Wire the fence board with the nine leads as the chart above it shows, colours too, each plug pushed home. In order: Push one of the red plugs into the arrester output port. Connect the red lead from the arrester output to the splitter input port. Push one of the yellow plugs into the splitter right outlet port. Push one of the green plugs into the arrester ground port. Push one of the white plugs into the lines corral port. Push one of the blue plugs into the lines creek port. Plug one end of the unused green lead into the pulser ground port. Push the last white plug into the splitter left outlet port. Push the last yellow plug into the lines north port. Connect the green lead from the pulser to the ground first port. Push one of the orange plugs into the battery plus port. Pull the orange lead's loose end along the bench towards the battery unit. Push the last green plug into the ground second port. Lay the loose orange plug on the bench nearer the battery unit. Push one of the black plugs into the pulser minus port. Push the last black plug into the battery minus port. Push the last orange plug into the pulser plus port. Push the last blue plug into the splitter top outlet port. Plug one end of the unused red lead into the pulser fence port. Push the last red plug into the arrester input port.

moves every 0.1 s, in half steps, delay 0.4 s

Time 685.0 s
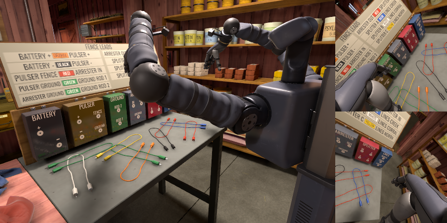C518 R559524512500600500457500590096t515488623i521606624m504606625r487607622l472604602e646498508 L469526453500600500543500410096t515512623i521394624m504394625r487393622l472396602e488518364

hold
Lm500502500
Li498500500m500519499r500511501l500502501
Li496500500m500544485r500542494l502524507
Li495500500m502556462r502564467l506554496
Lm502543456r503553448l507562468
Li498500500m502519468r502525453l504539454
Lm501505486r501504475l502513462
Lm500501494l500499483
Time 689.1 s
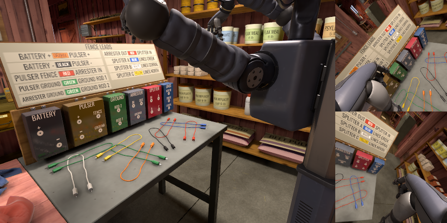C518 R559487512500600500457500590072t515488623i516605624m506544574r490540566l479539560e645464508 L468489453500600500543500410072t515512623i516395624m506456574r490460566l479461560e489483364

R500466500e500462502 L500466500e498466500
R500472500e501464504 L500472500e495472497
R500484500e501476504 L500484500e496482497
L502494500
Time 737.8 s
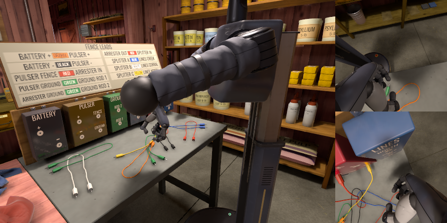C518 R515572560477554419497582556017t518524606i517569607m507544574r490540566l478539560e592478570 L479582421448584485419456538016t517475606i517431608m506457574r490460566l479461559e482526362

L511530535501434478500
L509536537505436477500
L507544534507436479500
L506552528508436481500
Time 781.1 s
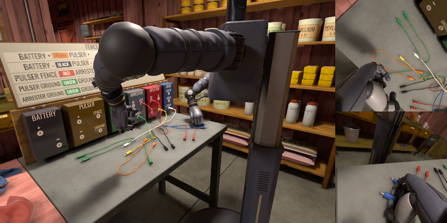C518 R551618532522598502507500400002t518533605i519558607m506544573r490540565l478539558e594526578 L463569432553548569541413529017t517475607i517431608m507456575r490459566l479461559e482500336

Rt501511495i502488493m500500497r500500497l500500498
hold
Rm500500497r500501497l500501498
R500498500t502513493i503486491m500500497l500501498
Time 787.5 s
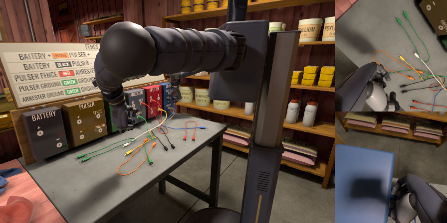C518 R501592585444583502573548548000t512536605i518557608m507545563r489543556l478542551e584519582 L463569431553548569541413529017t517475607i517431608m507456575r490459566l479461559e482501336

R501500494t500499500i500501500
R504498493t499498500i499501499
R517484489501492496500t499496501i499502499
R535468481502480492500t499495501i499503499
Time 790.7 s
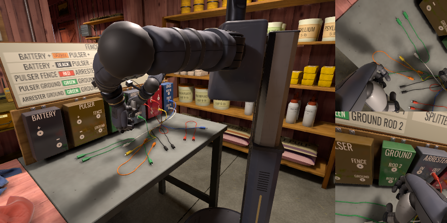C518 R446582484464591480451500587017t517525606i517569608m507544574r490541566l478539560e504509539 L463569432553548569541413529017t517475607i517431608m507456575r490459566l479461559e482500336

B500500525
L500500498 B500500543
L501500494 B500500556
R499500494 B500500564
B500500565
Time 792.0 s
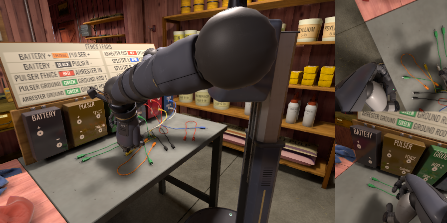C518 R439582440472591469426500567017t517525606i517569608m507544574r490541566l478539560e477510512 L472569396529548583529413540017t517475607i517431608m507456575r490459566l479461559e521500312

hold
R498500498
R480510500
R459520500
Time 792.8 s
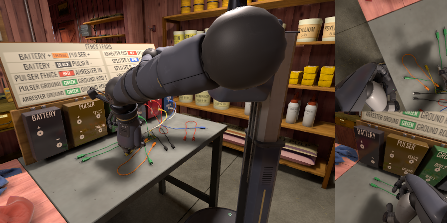C518 R439583439472591468425500567017t517525606i517569608m507544574r490541566l478539560e477510511 L472569396528548583529413541017t517475607i517431608m507456575r490459566l479461559e521500311

R425568496
R445570499
R472562498500500502500
R492548500
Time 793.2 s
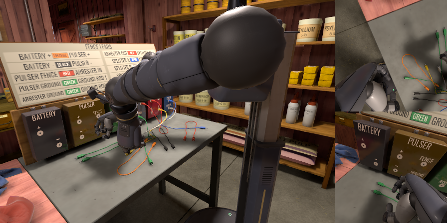C518 R424590438472591469425500567017t517525606i517569608m507544574r490541566l478539560e477515506 L472569396528548583529413541017t517475607i517431608m507456575r490459566l479461559e521500311

R500526500
hold
R500500500
hold
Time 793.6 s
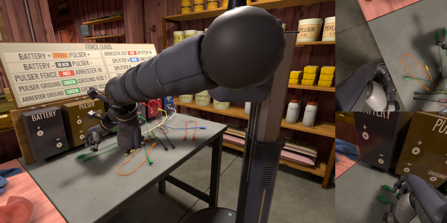C518 R409607438473591468425500566017t517525606i517569608m507544574r490541566l478539560e479525497 L472569396528548583529413541017t517475607i517431608m507456575r490459566l479461559e521500311

R500502498
R493508494505502497500
R488518491508502493500
R486526489508502493500e517534457
R488530491508502493500e523544458
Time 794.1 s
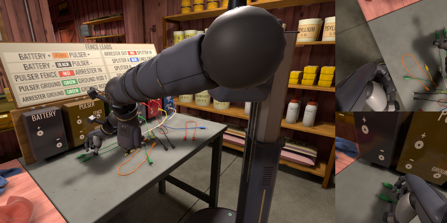C518 R409610438472591468425500566017t517525606i517569608m507544574r490541566l478539560e480528495 L472569396528548583529413541017t517475607i517431608m507456575r490459566l479461559e521500311

R493528496e519534467
R498520500e512522482
R502510500e505512495
hold
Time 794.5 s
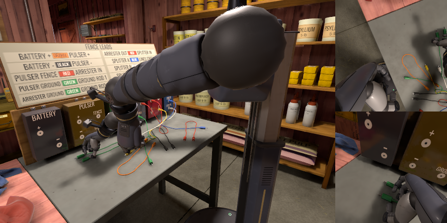C518 R407614436475593472425500567017t517525606i517569608m507544574r490541566l478539560e482532489 L472569396528548583529413541017t517475607i517431608m507456575r490459566l479461559e521500311

R500500500500500500500
hold
R500500500
Rt501505500i501495500
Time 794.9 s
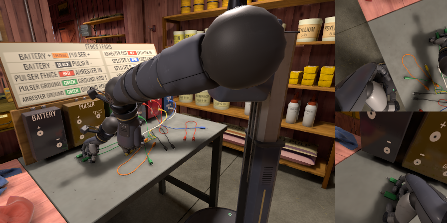C518 R406618436477594474426500567017t517525606i517569608m507544574r490541566l478539560e485537484 L472569396528548583529413541017t517475607i517431608m507456575r490459566l479461559e521500311

hold
hold
Rt500502500i500495500
Ri500495500
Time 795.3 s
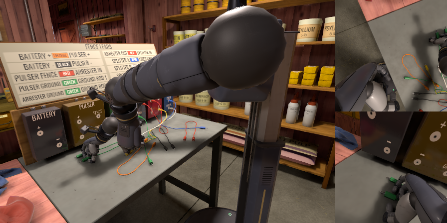C518 R406618436477594475426500567017t517525606i517569608m507544574r490541566l478539560e485537484 L472569396528548583529413541017t517475607i517431608m507456575r490459566l479461559e521500311

Rt499501500i500495500
Rt500503500i501495500
Rt500504500i501495500
Rt500504500i501495500
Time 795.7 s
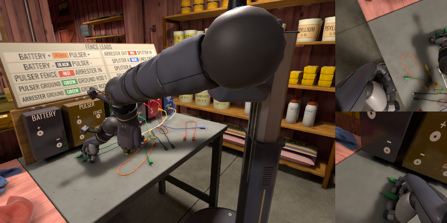C518 R406618436477594474426500567009t518530606i518564608m507544574r490541566l478539560e485537484 L472569396528548583529413541017t517475607i517431608m507456575r490459566l479461559e521500311

Rt500502499i500498498
Rt501506496i501494495m500500497r500500497l501500498
Rt501511494i502490493
Ri502489494m500500497r500500497l501501497
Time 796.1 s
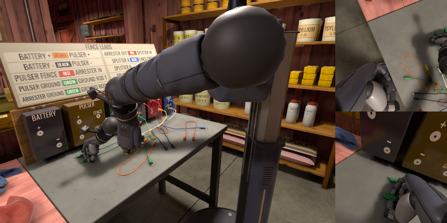C518 R406618436477594474426500567005t517531606i518559608m507544574r490541566l478539560e485537484 L472569396528548583529413541017t517475607i517431608m507456575r490459566l479461559e521500311

Rt501511495i502488494m500500497r500500497l501501497
Rm500500497
Rm500500497r500500497l500500498
Rm500500497r500500497l500500498
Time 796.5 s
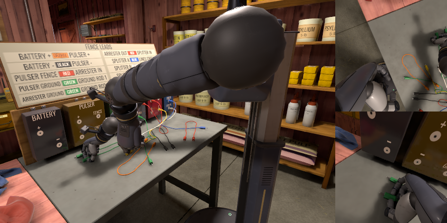C518 R406618436477594474426500567002t518534605i519557607m507544571r490541564l479539558e485537484 L472569396528548583529413541017t517475607i517431608m507456575r490459566l479461559e521500311

hold
Rm500500497r500501497l500501498
R500496500500502500500t502515492i503485491m500500497l500501498e502506502
R502486502498506500500t502519489i504481488e498504508
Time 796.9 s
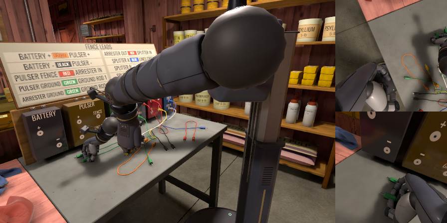C518 R406618436477594474426500567001t518534606i518557607m507544568r490541561l479540555e485537484 L472569396528548583529413541017t517475607i517431608m507456575r490459566l479461559e521500311

R502472502496510499500t502519488i504481487m500501498r500501498l500501498e497498516
R504450501495518497500t502521488i504480487e492486519
R516434499491528494500r500501499e485478521
R540422494487540493500
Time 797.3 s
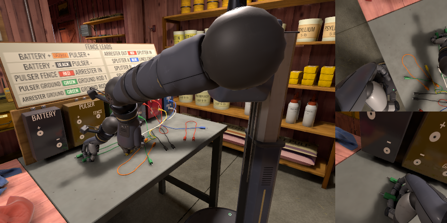C518 R406618436477594475427500568001t518534606i519557607m507544564r490541558l478541552e485537484 L472569396528548583529413541017t517475607i517431608m507456575r490459566l479461559e521500311

R560422494485548493500
R572440497485550495500
R572464507485552495500e498494520
R561482519483552494500
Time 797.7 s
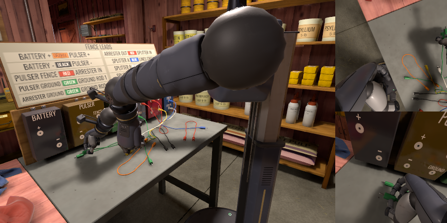C518 R409606435475593473439506579001t517534606i519557608m507545563r490542556l478542551e483535488 L472569396528548583529413541017t517475607i517431608m507456575r490459566l479461559e521500311

R547490530482554496500
R539500539482554498500e504512531
R529504545484552501500e504510538
R519508553483552503500e502502541
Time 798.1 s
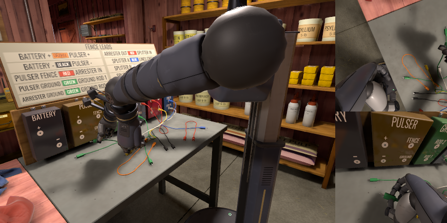C518 R423594436468591473473519594001t517534606i519557608m507545563r490542556l478542551e481532494 L472569396528548583529413541017t517475607i517431608m507456575r490459566l479461559e521500311

R507514563483552505500e505504546
R483524578484552507500
R465530587484550507500
R454528580486546507500
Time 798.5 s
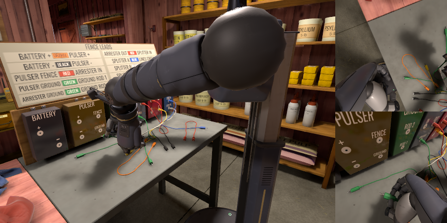C518 R430594444457587476511532594001t517534606i519557608m507545563r490542556l478542551e482534501 L472569396528548583529413541017t517475607i517431608m507456575r490459566l479461559e521500311

R453524566490540508500
R458516546494532507500
R469508528495522505500
R485502513497510504500
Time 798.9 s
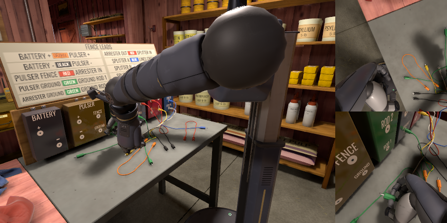C518 R425599462445582484543544579001t517534606i519557608m507545563r490542556l478542551e484536511 L472569396528548583529413541017t517475607i517431608m507456575r490459566l479461559e521500311

hold
hold
hold
R495500503498500498500
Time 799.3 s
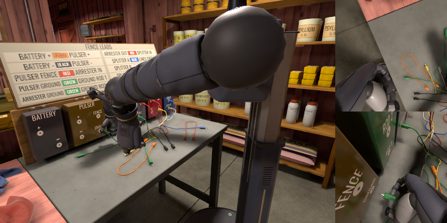C518 R417602471439579493556550566001t517534606i519556608m507545563r490542556l478542551e485537512 L472569396528548583529413541017t517475607i517431608m507456575r490459566l479461559e521500311

R491502506495502495500
R488502508493504492500
R488500510493504492500t504521487r500501500
R488500510495504495500
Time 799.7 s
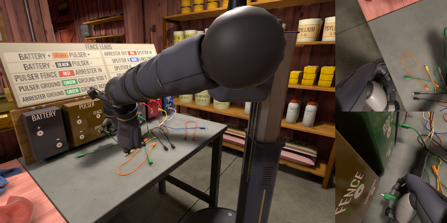C518 R417602472439579493556550566001t517534606i519556608m507545563r490542556l478542551e485537512 L472569396528548583529413541017t517475607i517431608m507456575r490459566l479461559e521500311

R488500510497502495500
R490500508
R492498509
hold
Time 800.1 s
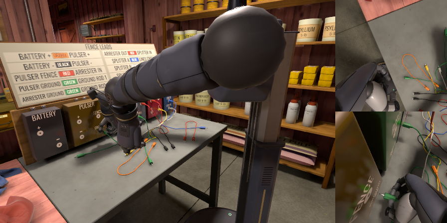C518 R415602473443581491561550562001t517534606i519556608m507545563r490543556l478542551e484536511 L472569396528548583529413541017t517475607i517431608m507456575r490459566l479461559e521500311

hold
hold
R494500507502504502500
R492500509505508505500
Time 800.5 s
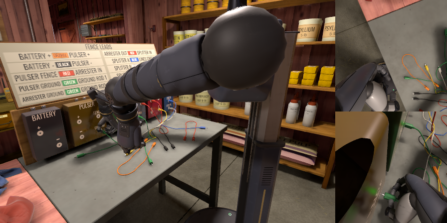C518 R413603475444582490562549561001t517534606i519557608m507545563r490543556l478542551e484536510 L472569396528548583529413541017t517475607i517431608m507456575r490459566l479461559e521500311

R489500512507514506500
R486500516507520506500
R486498519509524506500
R485498521509526504500
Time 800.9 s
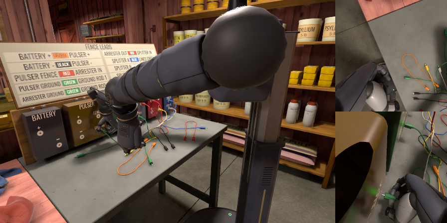C518 R413602475443582492563549560001t516535606i519557608m507545563r490543556l478542551e484536510 L472569396528548583529413541017t517475607i517431608m507456575r490459566l479461559e522500311

R481496525505520503500
R480496526502512500500
hold
hold
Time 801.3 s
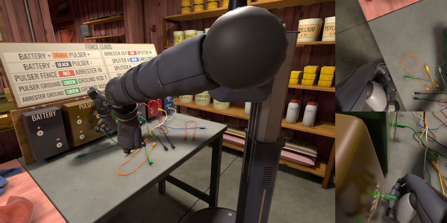C518 R411603476440580503568549555001t515535606i519557608m507545563r490543556l478542551e483535506 L473569396528548583529413541017t517475607i517431608m507456575r490459566l479461559e522500311

R488500518
hold
Rt507520488 L498500500
R496500511t507514492i503487491m500500502r500499502l500499501 L498500481
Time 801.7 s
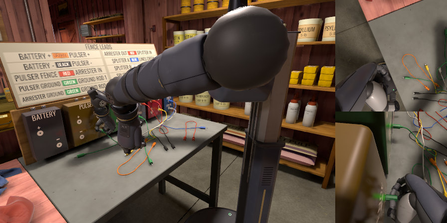C518 R410602478441580510573548549001t512535606i519557608m507545563r490543556l478542551e482535501 L473569395528548583529413541017t517475607i517431608m507456575r490459566l479461559e522500311

R505500503t505501499i500501497m500499507r500496504l501498505 L497500458
R506500501t504492501i498511500m500499507r500498508l501498506 L498500432
R510496500500500500500t504490501i499513500r500499508 L499498418
R526482495502492498500t503489502i498513501r500500506 L501498427
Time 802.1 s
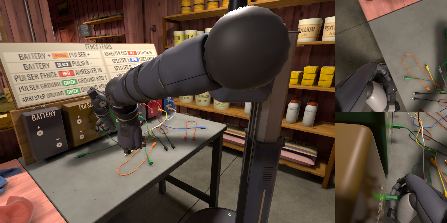C518 R410602478441580510573548549000t512535606i519557608m507545563r490543556l478542551e482535501 L473569395528548583529413540017t517475607i517431608m507456575r490459566l479461559e522500311

R540466486503480496500t502494500i499505500m499500505l500500502 L503498447
R552454474506464493500t501499499i500500501 L501500474
R563446462508450491500t500501499i500498500l500500502 L500500492
R562450450510440492500m500500501
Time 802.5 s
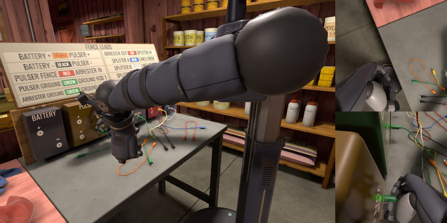C518 R412601477440580510572548550013t516527607i517567607m507544570r490540564l479540557e482535503 L472569380528548583529413541017t517475607i517431608m507456575r490459566l479461559e530501308

R555458444514434491500 L500500502
R544470446516430493500l500499501e487462505 L500500502
R533480452515430495500
R524488462515430495500
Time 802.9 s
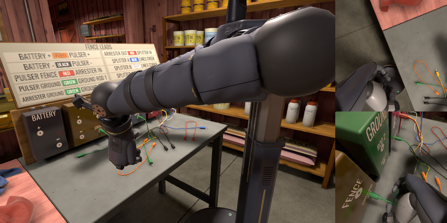C518 R424591470443582496556542572017t517524606i517570608m506544574r490540566l478540559e483533513 L472569375528548583529413541017t517475607i517431608m507456575r490459566l479461559e535502306

R518494465515430497500
R513496468516432501500
R511498470516432503500
R511498470515430505500
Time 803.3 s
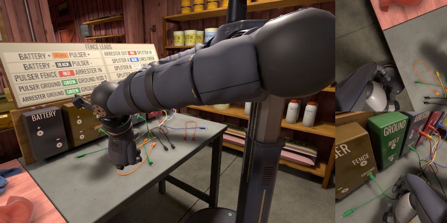C518 R432586459452586480519532593017t517525607i517569608m506543574r490540566l478539560e481526516 L472569375528548583529413541017t517475607i517431608m507456575r490459566l479461559e535502307

R513496468512430509500
R515494466512430511500
R515494466512432511500
R517494467510438510500
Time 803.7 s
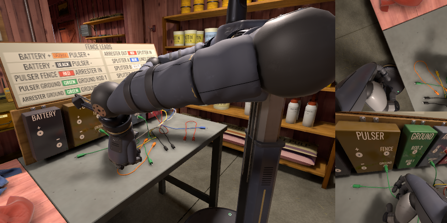C518 R436585451468589468463519591017t517525606i517569608m506543574r490540566l478539560e480521517 L472569375528548583529413541017t517475607i517431608m507456575r490459566l479461559e535502307

R517492469506446509500
R514492474504456509500
R510492482501468506500
R506496491500484502500
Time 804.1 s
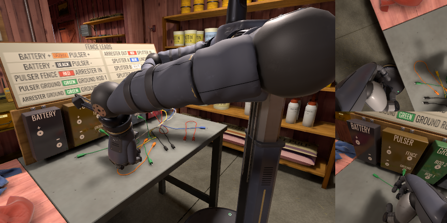C518 R440584443479590463421506561017t517525606i517569608m506543574r490540566l478539560e480516521 L472569375528548583529413541017t517475607i517431608m507456575r490459566l479461559e535502307

hold
R500500500500500500500
hold
B500500499
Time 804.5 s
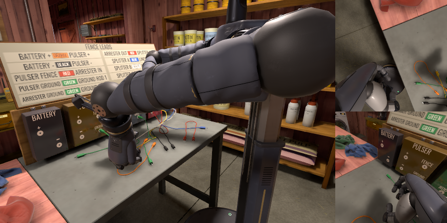C518 R443582438485591460406500535017t517525606i517569608m506543574r490540566l478539560e480512523 L472569375528548583529413541017t517475607i517431608m507456575r490459566l479461559e535502307

B500500490
B500500473
R499500504 B500500455
L499498506 B500500443
R499500506 B500500440
B500500444
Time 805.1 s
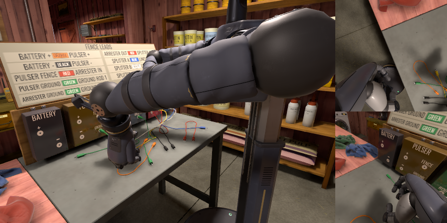C518 R443582440485591461407500537017t517525606i517569608m506543574r490540566l478539560e481512524 L471569376529548582530413540017t517475607i517431608m507456575r490459566l479461559e533502307

B500500455
B500500472
B500500490
R499500496 L501500496
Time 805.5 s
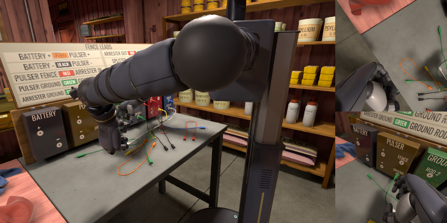C518 R444582460479591463413500550017t517525606i517569608m506543574r490540566l478539560e495512538 L462569393541548577535413535017t517475607i517431608m507456575r490459566l479461559e513502315

L501500496
L500500498
hold
hold
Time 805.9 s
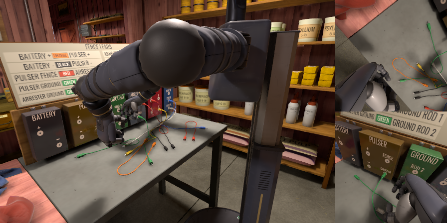C518 R446582472476590465418500558017t517525606i517569608m506543574r490540566l478539560e504512546 L458569404548549573539413532017t517475607i517431608m507456575r490459566l479461559e501502322

R500520500
R500542500
R502564500
R502576500
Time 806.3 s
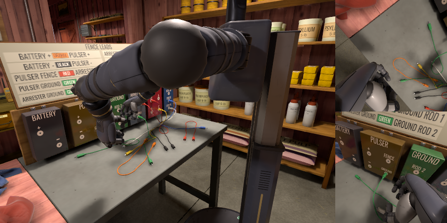C518 R446582472476591465418500558017t517525606i517569608m506543574r490540566l478539560e504512545 L458569403548548573538413532017t517475607i517431608m507456575r490459566l479461559e501502321

R502582502
R502578502
R502564500
R502546500
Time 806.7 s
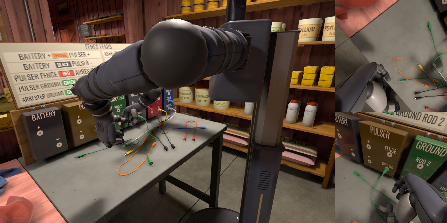C518 R446591471476591465418500558017t517525606i517569608m506543574r490540566l478539560e504517544 L458569403548548573538413532017t517475607i517431608m507456575r490459566l479461559e502502321

R500524500
hold
R500498500
hold
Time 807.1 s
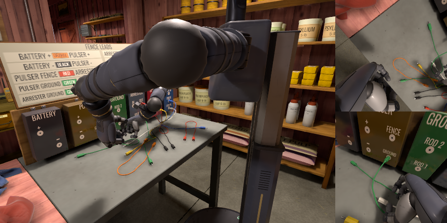C518 R446608472476591465418500557017t517525606i517569608m506543574r490540566l478539560e505527541 L458569403548548573538413532017t517475607i517431608m507456575r490459566l479461559e501502321

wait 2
R493508496502506500500
R487518493502512500500
R488526491500512500500
R489530494500510500500
